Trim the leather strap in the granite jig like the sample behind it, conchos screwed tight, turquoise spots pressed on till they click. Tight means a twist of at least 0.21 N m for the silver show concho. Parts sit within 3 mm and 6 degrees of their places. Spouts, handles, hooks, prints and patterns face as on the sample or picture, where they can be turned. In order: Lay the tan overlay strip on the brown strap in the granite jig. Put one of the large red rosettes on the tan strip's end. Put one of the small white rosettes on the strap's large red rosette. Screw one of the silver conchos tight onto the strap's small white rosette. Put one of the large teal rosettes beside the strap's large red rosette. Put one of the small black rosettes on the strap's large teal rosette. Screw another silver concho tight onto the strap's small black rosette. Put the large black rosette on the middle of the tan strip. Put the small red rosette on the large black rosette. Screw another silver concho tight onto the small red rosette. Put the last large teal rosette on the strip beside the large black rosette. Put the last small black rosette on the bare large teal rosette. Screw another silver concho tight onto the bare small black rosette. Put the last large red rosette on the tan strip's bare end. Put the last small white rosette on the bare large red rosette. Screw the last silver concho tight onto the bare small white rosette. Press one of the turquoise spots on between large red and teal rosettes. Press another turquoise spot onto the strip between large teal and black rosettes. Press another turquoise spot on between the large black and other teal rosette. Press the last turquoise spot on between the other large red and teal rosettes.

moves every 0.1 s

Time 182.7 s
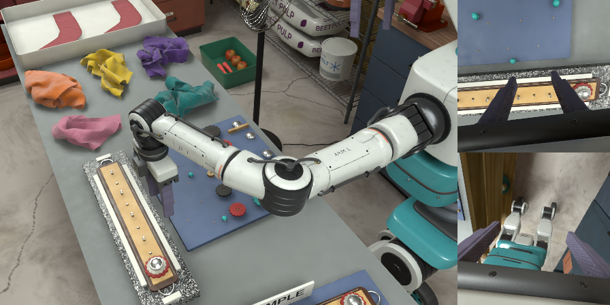C545 R605665537506595469584512554128e674618550 L462708414499600500557500418065e525646373

L525500528501481500500
L525500528501481500500
L525499529501481500500
L525500529501481499500
L525500529500481499500
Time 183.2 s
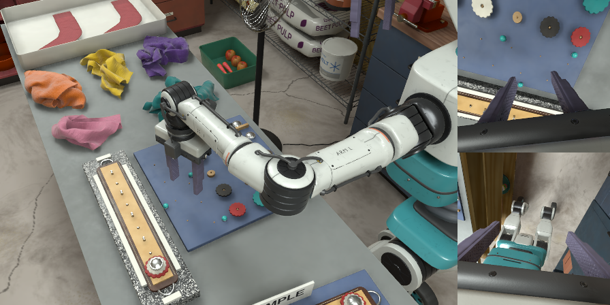C545 R605665537506595469584512554128e674618550 L476708429500600500582500443065e525644372

L524500529500481499500
L524500529501481500500
L525500528501481500500
L525500528500480499500
L525501529500480499500
